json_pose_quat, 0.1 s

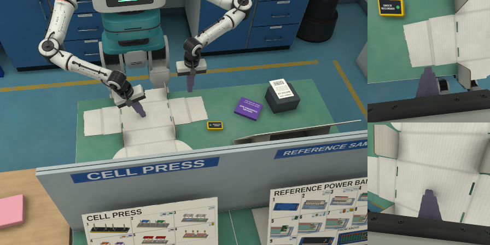R 484 -9 15, 0 34 -94, 2 -94 -34, 0. L 411 224 65, 0 0 -100, 0 -100 0, 0. Base. Camera 1465 -45 1272, -58 14 -81, 19 98 3
{"right": {"position": [0.484, -0.009, 0.015], "rotation": [0.174, -0.985, -0.012, -0.001], "gripper": 0.000}, "left": {"position": [0.411, 0.224, 0.065], "rotation": [0.002, 1.000, 0.001, 0.000], "gripper": 0.000}, "base": [0.000, 0.000, 0.000]}

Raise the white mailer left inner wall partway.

{"right": {"position": [0.482, -0.007, 0.003], "rotation": [0.174, -0.985, -0.013, 0.003]}, "left": {"position": [0.445, 0.268, 0.054], "rotation": [0.000, 1.000, 0.000, 0.000]}}
